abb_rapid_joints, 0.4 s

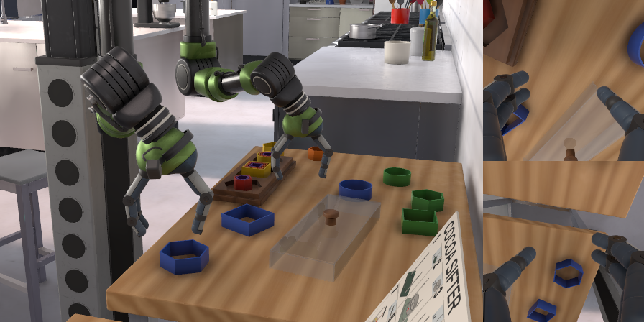R joints 62 -9 124 40 -102 116, 290 -473 967, 0 1 -100, -96 -26 0, 68, tips 0 -43 145, 12 42 147, -12 42 147. L joints -41 -8 112 -34 -84 -122, 394 31 905, -1 0 -100, 94 34 -1, 83, tips 0 51 145, 12 -50 147, -12 -49 146. Torso joints 715. Base. Camera 653 -1268 1336, -28 91 -29, 96 30 0
T_ROB_R: MoveAbsJ [62.5,-8.9,123.8,40.0,-101.7,115.6], vmax, fine, tool0;
T_ROB_R: g_MoveTo 68.4;
T_ROB_R: Set_thumb [0.0,-43.3,145.4];
T_ROB_R: Set_index [11.5,42.1,146.5];
T_ROB_R: Set_middle [-11.5,42.2,146.5];
T_ROB_L: MoveAbsJ [-40.7,-7.7,112.2,-34.1,-83.9,-121.8], vmax, fine, tool0;
T_ROB_L: g_MoveTo 83.1;
T_ROB_L: Set_thumb [0.0,50.7,145.0];
T_ROB_L: Set_index [11.5,-49.7,146.5];
T_ROB_L: Set_middle [-11.5,-49.3,146.4];
Set_torso [715.0];
Set_base [0.0,0.0,0.0];

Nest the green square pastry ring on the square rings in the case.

T_ROB_R: g_MoveTo 68.9;
T_ROB_R: Set_thumb [0.0,-43.6,145.4];
T_ROB_R: Set_index [11.5,42.9,146.5];
T_ROB_R: Set_middle [-11.5,42.5,146.6];
T_ROB_L: MoveAbsJ [-32.8,6.4,95.9,-28.9,-74.3,-132.8], vmax, fine, tool0;
T_ROB_L: g_MoveTo 83.5;
T_ROB_L: Set_thumb [0.0,51.0,145.0];
T_ROB_L: Set_index [11.5,-49.5,146.4];
T_ROB_L: Set_middle [-11.5,-49.7,146.4];
